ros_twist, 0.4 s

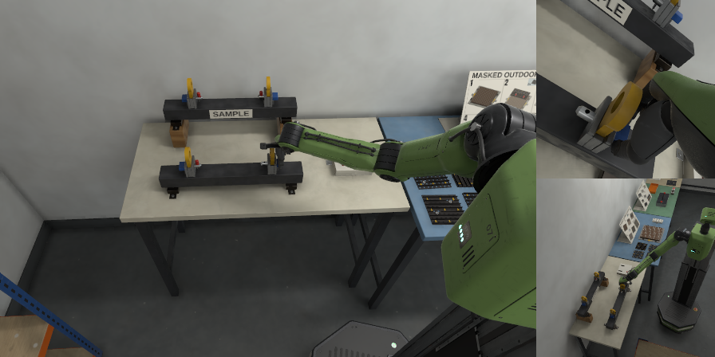R 490 -497 107, 0 7 -100, 25 -97 -6, 13, tips 16 28 124, 17 66 125, 7 45 63, -10 43 55. Base. Camera 377 323 1006, 12 -63 -77, -98 -21 2

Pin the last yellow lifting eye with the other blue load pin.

twist: {linear: {x: 0.000, y: 0.000, z: -0.002}, angular: {x: 0.00, y: 0.00, z: 0.00}}
gripper: {position: 0.018}
thumb: {thumb_x: -0.009, thumb_y: -0.068, thumb_z: 0.021}
index: {index_x: -0.005, index_y: 0.068, index_z: 0.023}
middle: {middle_x: 0.000, middle_y: 0.000, middle_z: 0.000}
ring: {ring_x: 0.000, ring_y: 0.000, ring_z: 0.000}
cmd_vel: {linear: {x: 0.000, y: 0.000}, angular: {z: 0.000}}
